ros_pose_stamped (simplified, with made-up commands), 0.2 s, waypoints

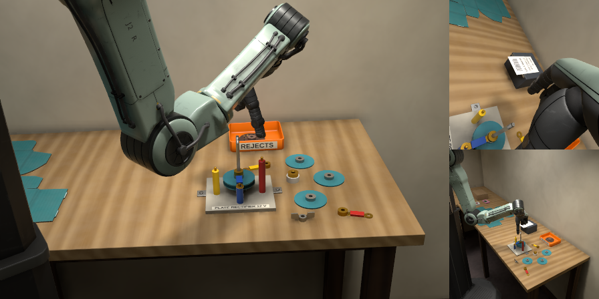R 436 209 1039, 0 0 -100, -19 98 0, 83, tips 19 -13 147, 19 125 148, 8 52 90, -13 48 80. Base. Camera -135 -673 1528, 46 76 -47, 84 -54 -5
pose: {position: {x: 0.4363, y: 0.2092, z: 1.0393}, orientation: {x: -0.096, y: 0.995, z: 0.001, w: 0.001}}
gripper: {position: 0.0826}
thumb: {thumb_x: 0.0191, thumb_y: -0.0129, thumb_z: 0.1473}
index: {index_x: 0.0195, index_y: 0.1253, index_z: 0.1482}
middle: {middle_x: 0.0076, middle_y: 0.0523, middle_z: 0.0898}
ring: {ring_x: -0.0135, ring_y: 0.0485, ring_z: 0.0797}
base: {forward: 0.0000, left: 0.0000, turn_left: 0.000}

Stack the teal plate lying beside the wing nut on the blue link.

pose: {position: {x: 0.4519, y: 0.1942, z: 1.0354}, orientation: {x: -0.097, y: 0.995, z: 0.001, w: -0.001}}
gripper: {position: 0.0637}
thumb: {thumb_x: 0.0191, thumb_y: 0.0012, thumb_z: 0.1486}
index: {index_x: 0.0195, index_y: 0.1109, index_z: 0.1496}
middle: {middle_x: 0.0075, middle_y: 0.0523, middle_z: 0.0897}
ring: {ring_x: -0.0135, ring_y: 0.0483, ring_z: 0.0793}
base: {forward: 0.0009, left: 0.0000, turn_left: -0.001}
